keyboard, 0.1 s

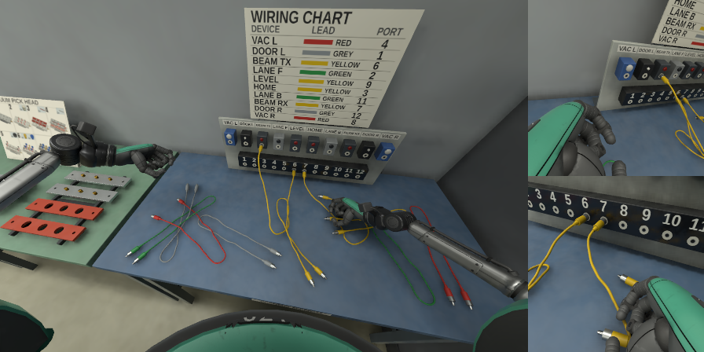R 248 578 348, -55 84 1, 3 1 100, 11, tips 17 28 107, 17 66 108, 6 43 74, -10 40 66, -22 39 60. L -290 378 392, 73 65 -21, -24 -5 -97, 11, tips 17 -28 106, 17 -66 108, 6 -43 74, -10 -40 66, -22 -39 60. Base. Head 0 45. Camera 594, 0 72 70, 100 0 0

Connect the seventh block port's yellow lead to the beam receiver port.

R> a2 f6
